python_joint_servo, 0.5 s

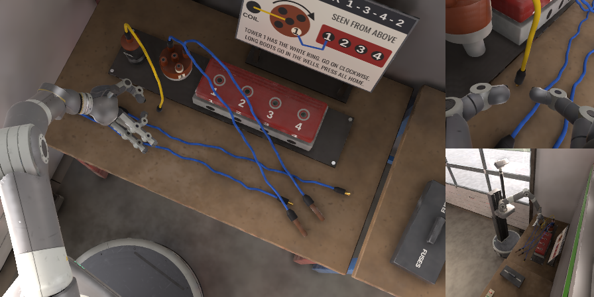R joints -45 59 3 92 129 -72 73, 607 265 60, 57 -57 -59, -68 -74 6, 26, tips 0 -26 158, 30 124 157, 0 24 160, -30 123 159. Torso joints 801. Base. Camera 360 -190 1507, 19 13 -97, 58 -81 0
arm.servo_j([-0.792, 1.037, 0.047, 1.612, 2.252, -1.263, 1.282])
arm.gripper.move(0.026)
arm.move_thumb(0.000, -0.026, 0.158)
arm.move_index(0.030, 0.124, 0.157)
arm.move_middle(0.000, 0.024, 0.160)
arm.move_ring(-0.030, 0.123, 0.159)
torso.move(0.801)
base.move(0.000, 0.000, 0.000)

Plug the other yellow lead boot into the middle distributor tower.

arm.servo_j([-0.746, 1.093, 0.022, 1.587, 2.179, -1.198, 1.277])
arm.gripper.move(0.029)
arm.move_thumb(0.000, -0.027, 0.158)
arm.move_index(0.030, 0.125, 0.157)
arm.move_middle(0.000, 0.025, 0.160)
arm.move_ring(-0.030, 0.125, 0.157)
